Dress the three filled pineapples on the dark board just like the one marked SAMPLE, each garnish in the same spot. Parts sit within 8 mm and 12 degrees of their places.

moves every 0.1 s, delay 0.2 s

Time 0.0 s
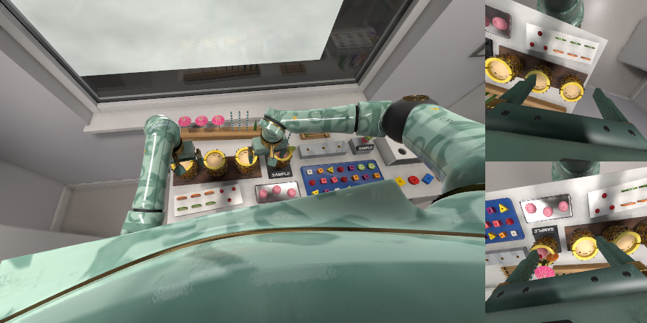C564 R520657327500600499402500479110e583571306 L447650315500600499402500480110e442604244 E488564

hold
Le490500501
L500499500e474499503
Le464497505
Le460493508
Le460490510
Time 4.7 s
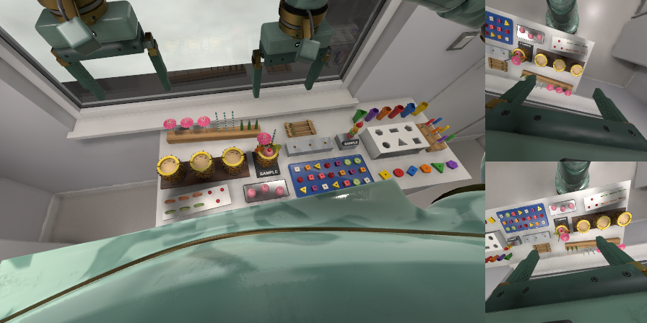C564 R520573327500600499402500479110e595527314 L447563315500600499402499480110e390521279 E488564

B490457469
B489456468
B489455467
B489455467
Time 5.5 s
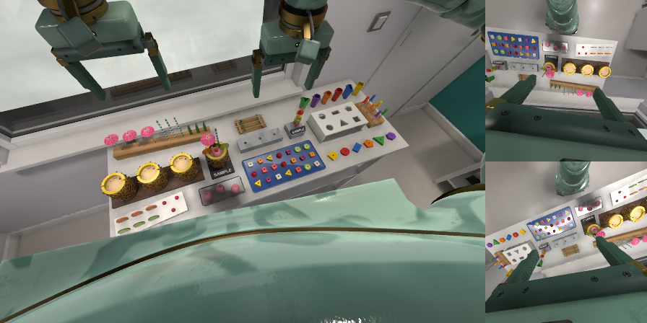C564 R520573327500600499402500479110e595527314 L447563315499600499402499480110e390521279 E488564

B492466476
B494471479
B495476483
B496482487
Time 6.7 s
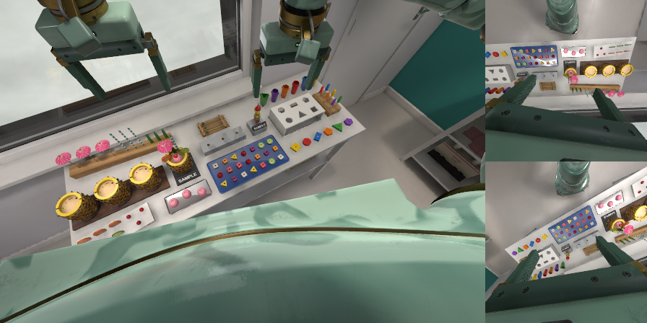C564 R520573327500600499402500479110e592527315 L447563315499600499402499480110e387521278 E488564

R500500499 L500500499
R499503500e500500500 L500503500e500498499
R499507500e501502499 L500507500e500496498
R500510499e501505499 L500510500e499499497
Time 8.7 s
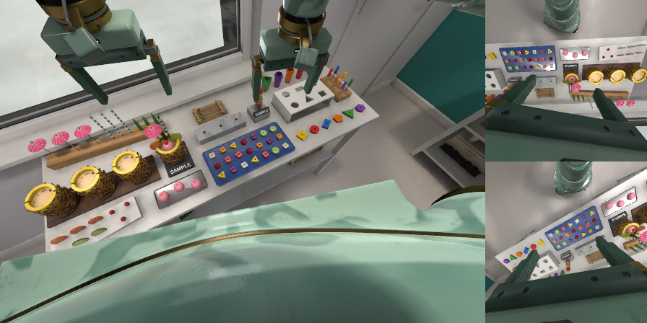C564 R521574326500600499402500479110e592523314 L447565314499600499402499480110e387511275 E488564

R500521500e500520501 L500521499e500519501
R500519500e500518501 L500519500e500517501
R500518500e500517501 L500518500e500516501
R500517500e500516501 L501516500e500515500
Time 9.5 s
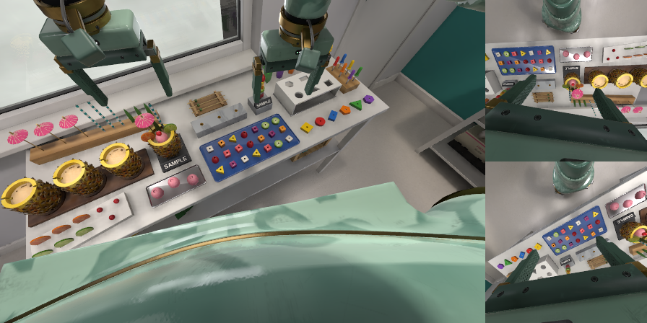C564 R521574325500600499402500479110e593520313 L448564312499600499402499480110e387508274 E488564

R500520499e500520502 L500520500e499518501
R500519499e500519502 L500520499e499517501
R500519500e500518502 L500520499e499517501
R500520500e500519502 L500520500e499518502
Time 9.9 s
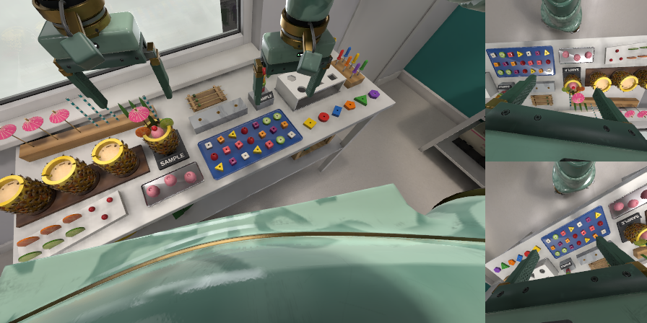C564 R521575323500600499402500479110e593520313 L448564311499600499402499480110e387507273 E488564

R500518500e500519502 L500518500e500516502
R500517500e500518502 L500517500e500515501
R500521499e500520503 L500520499e499518502
R500520499e500519503 L500520499e499517502
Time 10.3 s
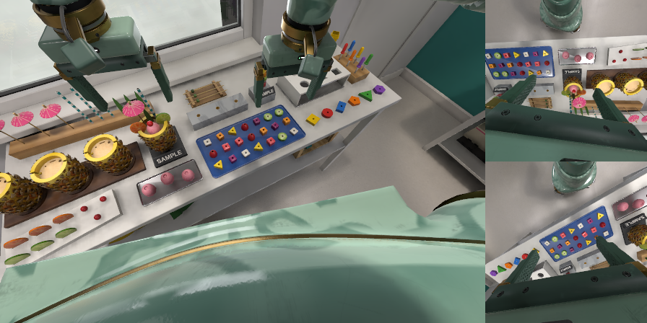C564 R522574322500600499402500479110e594521312 L448565309499600499402499479110e387506272 E488564

R500518499e500518503 L500518500e499516502
R500517499e500518503 L501517499e499516502
R500518500e500518503 L501518499e499516502
R500519500e500518503 L500519500e499515502
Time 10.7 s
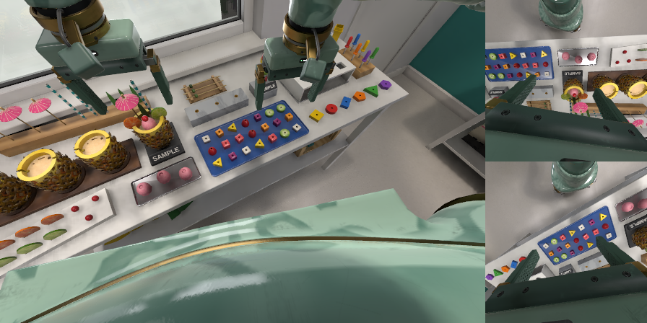C564 R522575319500600499402500479110e594521311 L449565307499600499402499480110e387505271 E488564

R500517499e500517503 L500517500e499513501
R500513499e500516503 L500514499e499513501
R500510499e500513503 L500510499e500510500
R500506499 L500506499
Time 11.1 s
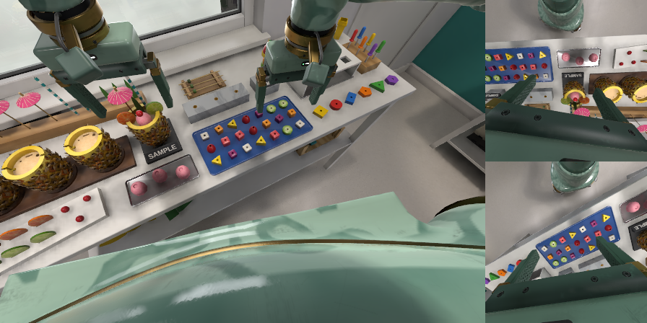C564 R522574317500600499402500479110e595519310 L449564305499600499402499480110e387502269 E488564

R500503499
hold
hold
hold
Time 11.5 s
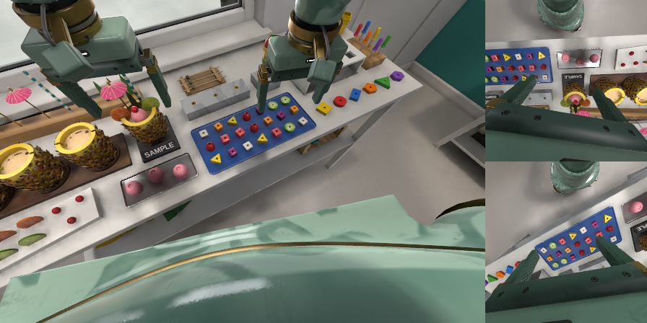C564 R523572316500600499402500479110e595517309 L450562304499600499402499479110e388500267 E488564

hold
E510497
E534489
E566478
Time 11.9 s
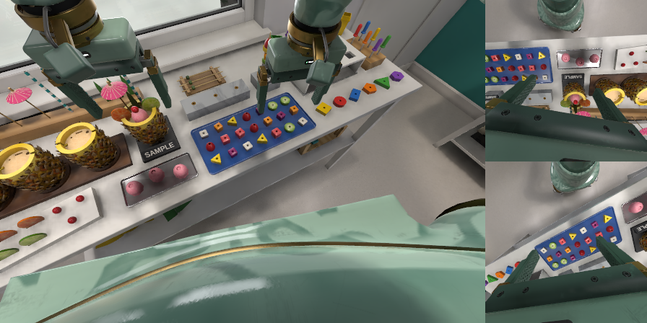C564 R523572316500600499402500479110e595517309 L450562304499600499402499480110e388500268 E488563

R500500500 E599467
E624458
E639453
E642453
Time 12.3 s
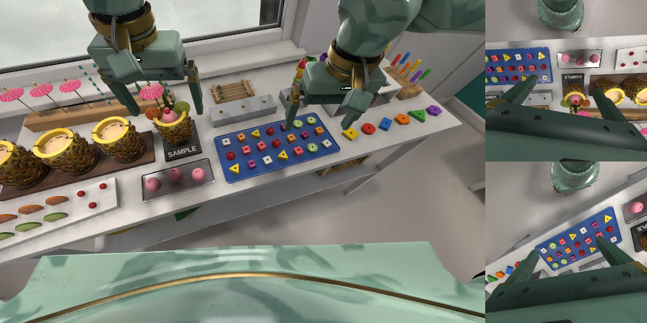C558 R547574303500600499400500509110e614520276 L473564313499600499400499509110e404502297 E505558

E632456
E611463
E579474
hold
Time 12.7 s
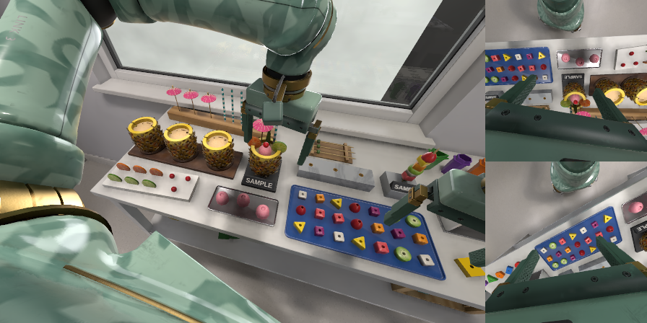C548 R578579265499600500418500558110e623524208 L520569311499600500419499558110e451506332 E536548

hold
hold
hold
hold
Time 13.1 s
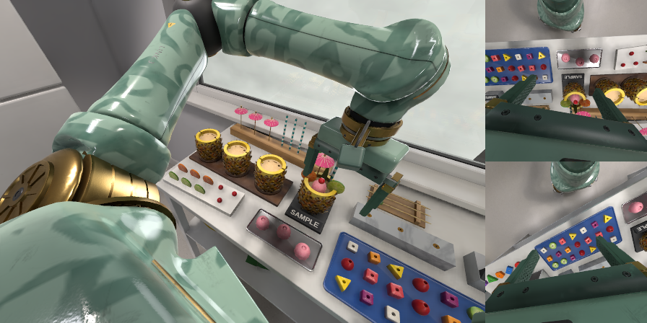C543 R586581241499600500437500578110e614526174 L542571301499600500437499578110e482509340 E551543

hold
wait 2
L498502501500503500500
L496505505499509499500
L493510509497515499500
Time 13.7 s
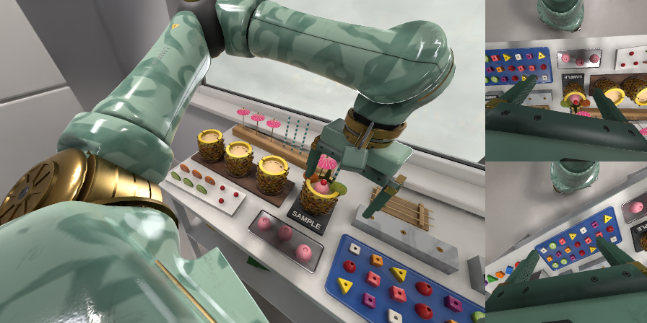C543 R586581241499600500437500578110e613526174 L542571301499600500439499579110e482509340 E552542

L489515513497521498500
L486519516497526497500
L482523519498529497500
L478525522499531497500e468536511
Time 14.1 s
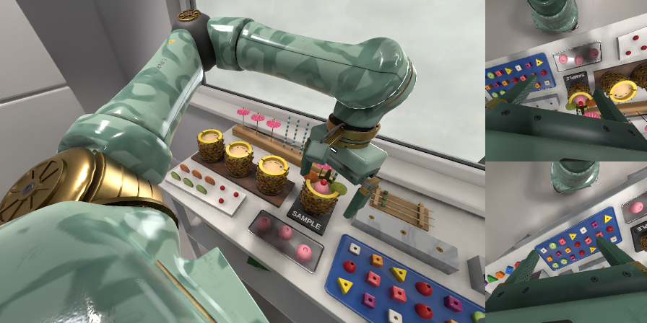C543 R586581241499600500437500578110e613526173 L538577306501600495466505594110e475519345 E552542

L474526523500533497500e463538509
L471527524502533497500e460535505
L468525524503531498500e461527500
L467523522504528499500e461521497
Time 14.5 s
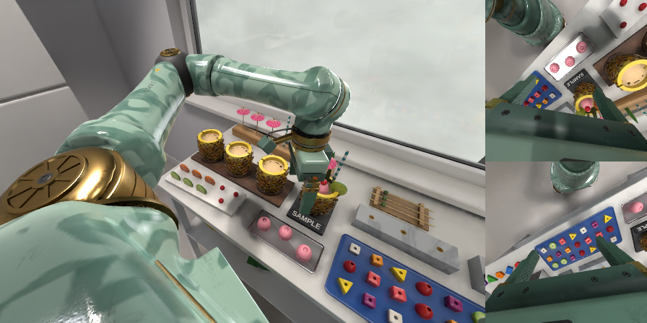C543 R586581241499600500437500578110e613526173 L527589316503600493514506599110e459535349 E552542

L469519520505525500500e465515495
L472515516505521501500e472512494
L478511512504516502500
L485507508502510502500
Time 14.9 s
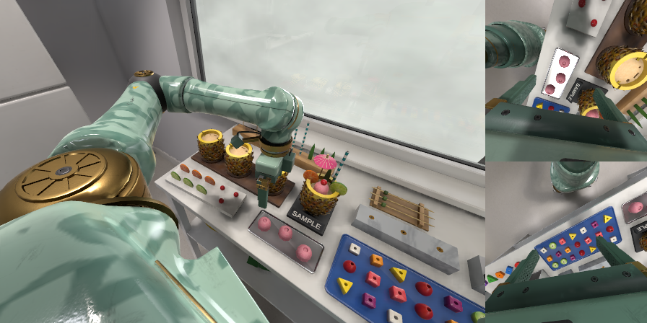C543 R586581241499600500437500578110e614526173 L514597325502600498550501587110e443542347 E552542

L493503503501505501500
hold
hold
hold
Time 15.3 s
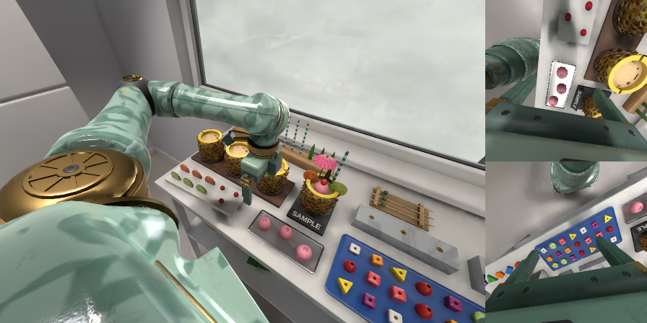C543 R586581241499600500437500578110e614526173 L509599327500600500559500581110e440543346 E552542

L501503498500500500460
L503510497500500500460
L506526494500500500464
L508542491
L509549490
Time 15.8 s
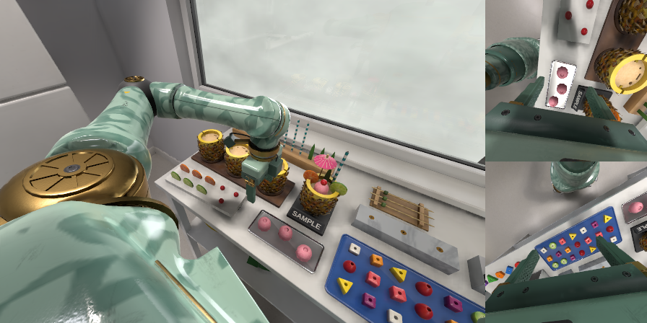C543 R586581241499600500437500578110e614526173 L511603326500600500558500581060e442545347 E552542

L508548491
L506537492
L504524495
L502511498
